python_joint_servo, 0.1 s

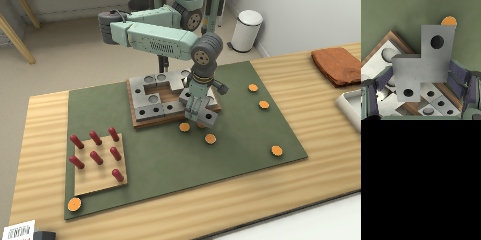R joints 50 103 -74 110 -72 100 -1, 662 59 98, 1 0 -100, 91 -42 0, 107. Torso joints 618. Base. Camera 1104 -6 701, -53 0 -85, -4 100 3
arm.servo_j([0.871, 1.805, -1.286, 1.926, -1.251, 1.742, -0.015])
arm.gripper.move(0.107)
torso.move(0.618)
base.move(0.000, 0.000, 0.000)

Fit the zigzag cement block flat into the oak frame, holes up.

arm.servo_j([1.032, 1.805, -1.246, 2.042, -1.212, 1.744, -0.307])
arm.gripper.move(0.095)
